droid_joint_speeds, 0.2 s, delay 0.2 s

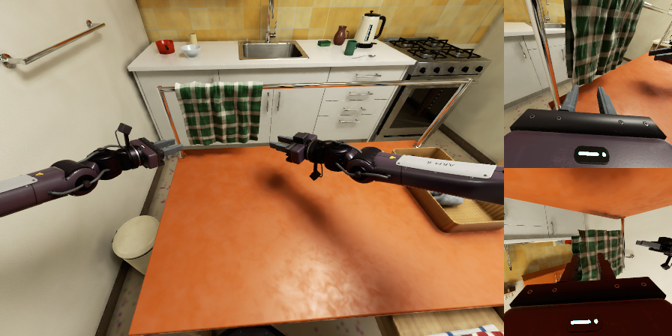R joints 93 50 -120 93 12 4 -91, 669 -86 987, 65 71 -28, -74 68 0, 35. L joints 94 69 -121 93 10 16 -95, 659 263 982, 74 -61 -29, -64 -77 0, 35. Torso joints 699. Base. Head 0 46. Camera 138 1 1411, 69 0 -72, 0 -100 0

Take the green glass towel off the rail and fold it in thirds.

[-0.18, -0.41, 0.08, -0.49, 0.00, 0.09, 0.07, 0.68, -0.19, -0.20, 0.04, -0.16, 0.10, -0.27, 0.08, 0.71, 0.000, 0.000, 0.000, 0.00, 0.00, 0.00]
